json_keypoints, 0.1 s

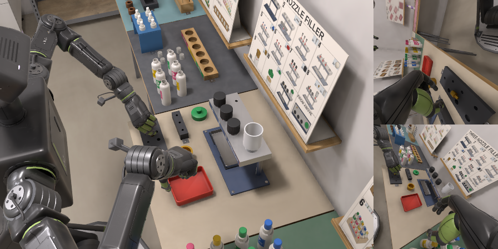R 371 -200 317, -1 0 -100, 76 65 -1, 45, tips 15 17 124, 24 77 125, 7 77 125, -10 40 65, -21 39 59. L 376 215 68, 60 -2 -80, 12 99 6, 16, tips 15 -25 124, 16 -69 125, 6 -43 74, -10 -40 66, -21 -39 59. Base. Camera 284 -775 1151, 15 66 -74, 96 -27 -5
{"right": {"points": [371.9, -199.6, 436.5, 346.1, -220.9, 316.8, 395.4, -178.9, 316.3], "thumb": [15.2, 16.9, 124.0], "index": [23.9, 76.7, 125.4], "middle": [6.5, 76.8, 125.4], "ring": [-9.5, 39.8, 65.5], "little": [-21.2, 38.7, 59.4]}, "left": {"points": [303.9, 217.5, 164.3, 378.1, 232.8, 69.5, 373.9, 196.8, 67.4], "thumb": [15.2, -24.8, 124.5], "index": [15.6, -69.2, 125.3], "middle": [6.2, -43.1, 74.1], "ring": [-9.6, -40.3, 65.7], "little": [-21.4, -39.2, 59.2]}, "base": [0.0, 0.0, 0.000]}

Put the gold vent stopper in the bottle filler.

{"right": {"points": [371.8, -199.2, 436.6, 345.8, -220.7, 316.9, 395.5, -178.4, 316.4], "thumb": [15.3, 16.8, 124.0], "index": [24.1, 76.7, 125.4], "middle": [6.6, 77.4, 125.5], "ring": [-9.5, 39.8, 65.6], "little": [-20.8, 38.9, 58.9]}, "left": {"points": [305.9, 205.7, 163.4, 376.9, 232.2, 68.6, 378.9, 195.9, 66.9], "thumb": [15.4, -25.2, 124.5], "index": [15.5, -68.9, 125.2], "middle": [6.1, -43.2, 74.4], "ring": [-9.6, -40.3, 65.8], "little": [-21.1, -39.5, 59.0]}, "base": [0.0, 0.1, 0.000]}
